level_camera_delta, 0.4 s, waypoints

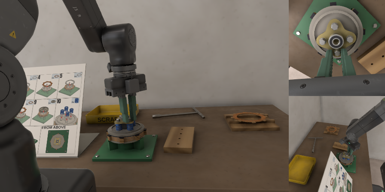R -60 200 655, 1 100 0, 81 -1 59, 15. Base. Camera 1128, -2 21 98, 100 8 0

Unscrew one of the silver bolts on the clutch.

R510500497500500501499 B500501501
